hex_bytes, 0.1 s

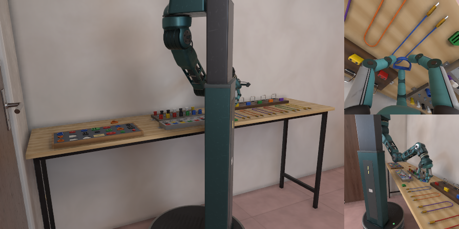R 379 353 1719, 2 100 3, -83 4 -55, 34, tips 0 -23 153, 23 13 152, -23 14 153. Base. Camera 426, -1 24 97, 100 3 0

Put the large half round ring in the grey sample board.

7809527D781C7E67F8DF1800800800800800800800800800800800800
